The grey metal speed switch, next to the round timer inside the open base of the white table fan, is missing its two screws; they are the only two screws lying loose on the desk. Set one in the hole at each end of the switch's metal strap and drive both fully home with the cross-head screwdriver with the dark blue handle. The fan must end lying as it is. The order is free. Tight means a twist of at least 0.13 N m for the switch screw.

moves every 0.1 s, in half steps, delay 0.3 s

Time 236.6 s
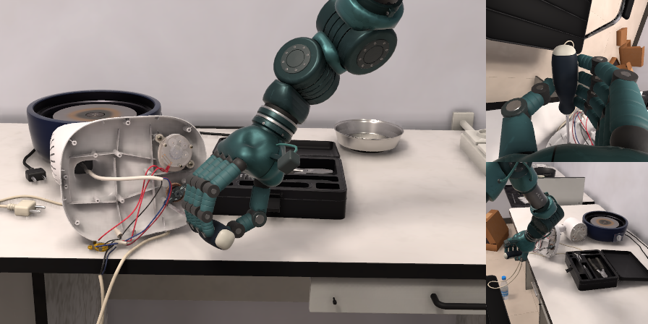C519 R490602490455583466420446473024t500477645i535519647m512520646r488518646l465516646

R495498496515494467500
R494498498515494467500
R495498496515494467500
R495500496515494467500
R492500498517494467500
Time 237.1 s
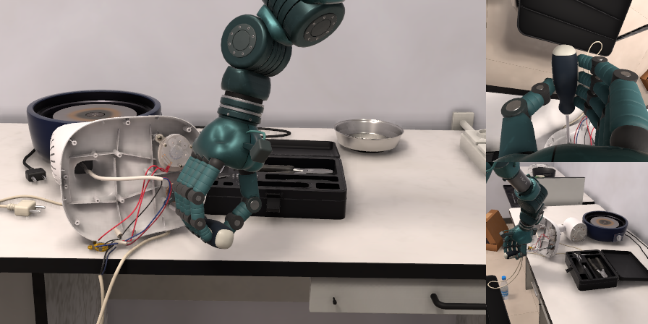C519 R489602489483596476410475464024t500477645i535519647m512520646r488518646l465516647

R494502498517494467500
R495502496515494467500
R495502496515494467500
R493502496515494467500
R495502496515496469500
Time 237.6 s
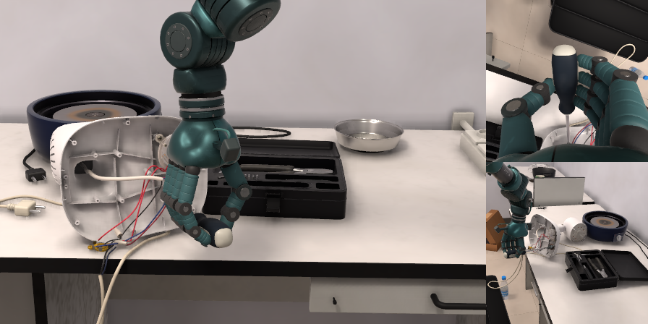C519 R489602489512599490409507458024t500477645i535519647m512520646r488518646l465516647

R497502497510496480500
hold
hold
R500502500
Ri500487495
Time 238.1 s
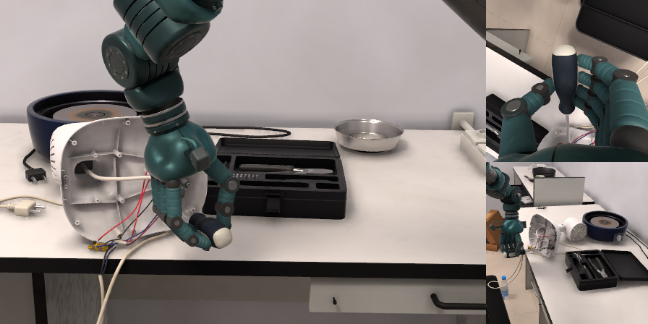C519 R488602489535594500415532457024t500477645i535519647m512520646r488518646l465516647

hold
hold
hold
R499498502
hold
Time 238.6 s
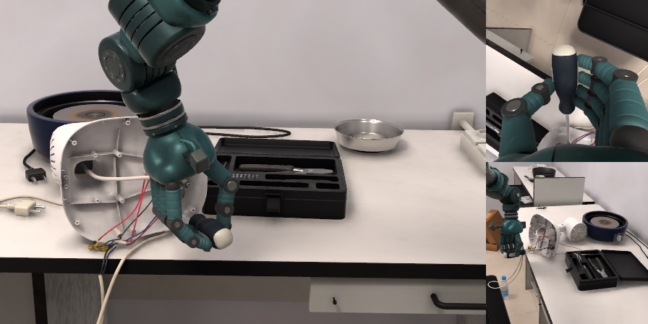C519 R488602489535594501416532457024t500477645i535518646m512520646r488518646l465516647

R499500502
R499500502
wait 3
R500498500
hold
hold
R499500502
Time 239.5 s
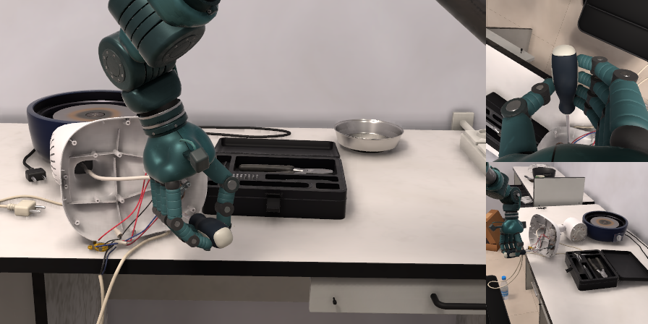C519 R488602489535594501416532457024t500477645i535518646m512520646r488518646l465516647

hold
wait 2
R499500502
R499500504
R501500504495502509500
R501498504493504519500
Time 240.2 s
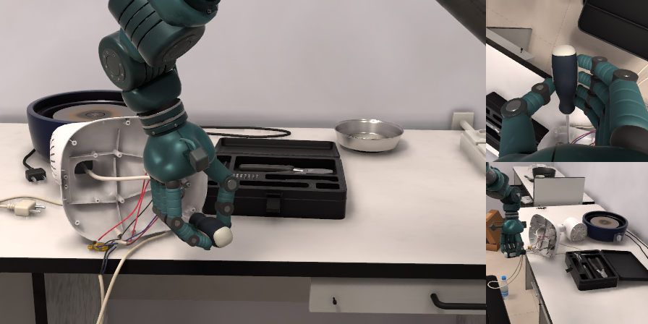C519 R488602489535594501416532457024t500477645i535518646m512520646r488518646l465516647

R503496505490504522500
R503498505489504524500
R505500505489504526500
R503500505489504526500
R503498505489504526500
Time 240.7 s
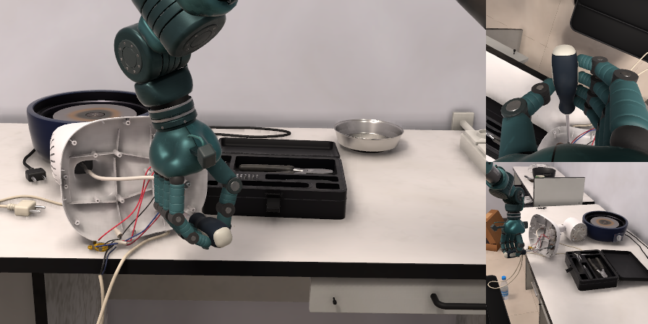C519 R488602490524597495412520457024t500477645i535519646m512520646r488518646l465516647

R503498505489504526500
R505498505489504526500
R503500505487504525500
R503500503487506525500
R503500503489506526500
